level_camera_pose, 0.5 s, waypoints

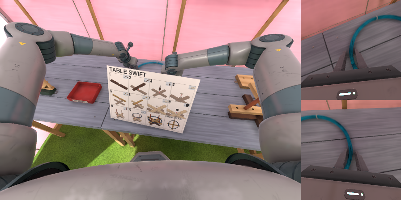R 160 557 564, 20 87 46, 92 0 -38, 34. L -125 558 682, 19 86 46, 92 0 -38, 34. Base. Camera 577, 0 83 56, 100 0 0
R540639391520587546592500462034 L469639420519586546592500462034 B500500500

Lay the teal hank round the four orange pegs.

R540639391519587546592500462028 L469640421519586546592500462030
